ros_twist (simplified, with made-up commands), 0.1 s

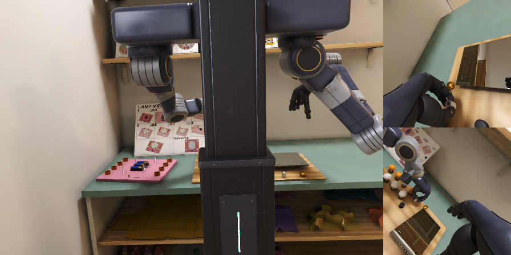R 418 -311 255, 14 4 -99, 96 26 14, 96, tips 15 -12 123, 21 106 124, 4 106 125, -13 107 122, -28 104 102. L 581 -152 66, 0 0 -100, -63 78 0, 6, tips 15 -37 124, 24 -58 125, 6 -57 125, -9 -40 62, -21 -40 56. Base. Camera -778 53 460, 98 6 -20, 5 -100 -6

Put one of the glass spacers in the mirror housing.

right_twist: {linear: {x: 0.000, y: 0.000, z: 0.000}, angular: {x: 0.00, y: 0.00, z: 0.00}}
right_gripper: {position: 0.096}
right_thumb: {thumb_x: 0.000, thumb_y: 0.000, thumb_z: 0.000}
right_index: {index_x: 0.000, index_y: 0.000, index_z: 0.000}
right_middle: {middle_x: 0.000, middle_y: 0.000, middle_z: 0.000}
right_ring: {ring_x: 0.000, ring_y: 0.000, ring_z: 0.000}
right_little: {little_x: 0.000, little_y: 0.000, little_z: 0.000}
left_twist: {linear: {x: -0.005, y: 0.181, z: 0.098}, angular: {x: 0.00, y: 0.00, z: 0.00}}
left_gripper: {position: 0.000}
left_thumb: {thumb_x: 0.000, thumb_y: 0.000, thumb_z: 0.000}
left_index: {index_x: 0.000, index_y: 0.000, index_z: 0.000}
left_middle: {middle_x: 0.000, middle_y: 0.000, middle_z: 0.000}
left_ring: {ring_x: -0.005, ring_y: 0.000, ring_z: -0.014}
left_little: {little_x: 0.000, little_y: 0.000, little_z: 0.000}
cmd_vel: {linear: {x: 0.000, y: 0.000}, angular: {z: 0.00}}
